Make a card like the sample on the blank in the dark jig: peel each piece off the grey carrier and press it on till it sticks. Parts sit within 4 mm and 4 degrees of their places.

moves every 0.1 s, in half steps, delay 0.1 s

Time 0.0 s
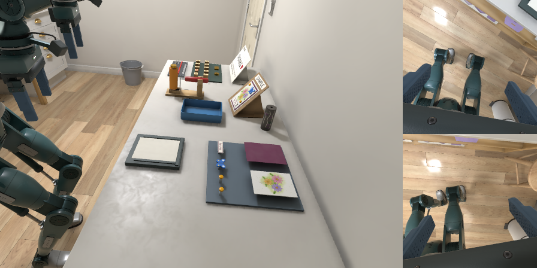C537 R410574369501600501526501403110e374520303 L406563434500600500526500403110e385525504

hold
B500499501
B500496504
B499492508
B499489511
B499485515
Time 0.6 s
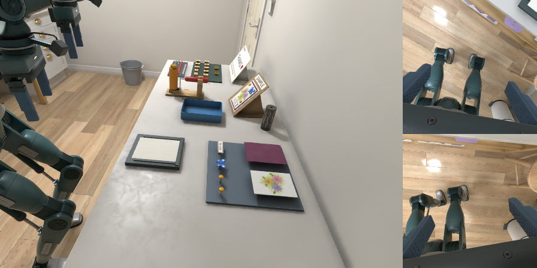C537 R411574369501600501527501404110e376520302 L406563433500600500527500404110e384525503

B498481519
B498478523
B498475525
B498472528
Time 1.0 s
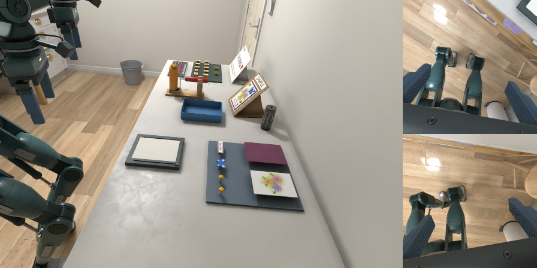C537 R415574366501600501532501405110e384520298 L406563430500600500532500405110e381525499

B498470531
B498467533
B497465535
B497464537
